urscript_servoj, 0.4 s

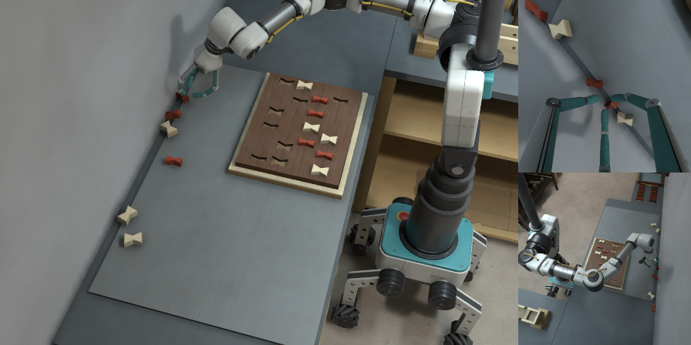R joints 101 10 -90 76 69 -82 -45, 802 49 892, 41 -1 -91, -35 92 -16, 27, tips 0 -19 199, 18 10 200, -17 10 199. Torso joints 227. Base. Camera 257 1370 2259, 15 -61 -78, -96 -27 2
servoj([1.7674, 0.1701, -1.5677, 1.3319, 1.2079, -1.4315, -0.7795])
rq_move(216)
set_thumb([0.000, -0.019, 0.199])
set_index([0.018, 0.010, 0.200])
set_middle([-0.017, 0.010, 0.199])
set_torso([0.227])
set_base([0.000, 0.000, 0.0000])

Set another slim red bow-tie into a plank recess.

servoj([1.7636, 0.0155, -1.6168, 1.1875, 1.2038, -1.3894, -0.9141])
set_thumb([0.000, -0.020, 0.199])
set_index([0.018, 0.010, 0.199])
set_base([0.000, 0.000, 0.0003])
